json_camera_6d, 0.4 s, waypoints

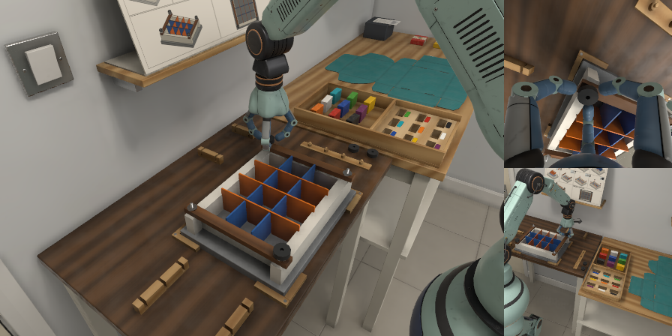R 41 -63 851, 2 79 62, 78 37 -50, 35, tips 0 -27 132, 22 13 132, -21 13 132. Base. Camera 554, -2 -79 -61
{"arm": {"position": [0.041, -0.063, 0.851], "rotation": [0.626, -0.493, 0.604, 0.779, 0.374, -0.503], "gripper": 0.035, "thumb": [0.000, -0.027, 0.132], "index": [0.022, 0.013, 0.132], "middle": [-0.021, 0.013, 0.132]}, "base": [0.000, 0.000, 0.000]}

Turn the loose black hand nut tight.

{"arm": {"position": [0.041, -0.063, 0.851], "rotation": [0.240, -0.601, 0.762, 0.970, 0.130, -0.203], "gripper": 0.038, "thumb": [0.000, -0.026, 0.132], "index": [0.024, 0.013, 0.132], "middle": [-0.023, 0.014, 0.132]}, "base": [0.000, 0.000, 0.000]}
